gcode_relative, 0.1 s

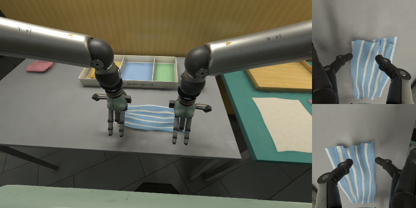R 430 -86 56, 1 1 -100, -100 6 -1, 49, tips 0 -34 145, 23 99 132, 0 33 147, -23 102 130. L 450 171 58, 1 0 -100, 100 -7 1, 50, tips 0 35 145, 23 -101 130, 0 -33 147, -23 -102 130. Base. Head 3 52. Camera 130 5 558, 61 3 -79, 5 -100 0

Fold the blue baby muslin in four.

T1 G91 G1 X-2.0 Y-0.4 Z-3.3 A0.0 B-0.2 C0.2 S31.9
T1 M100 (ring) 0.0 -1.0 0.2
T2 G91 G1 X-3.3 Y0.0 Z-3.5 A0.2 B0.0 C0.3 S33.0
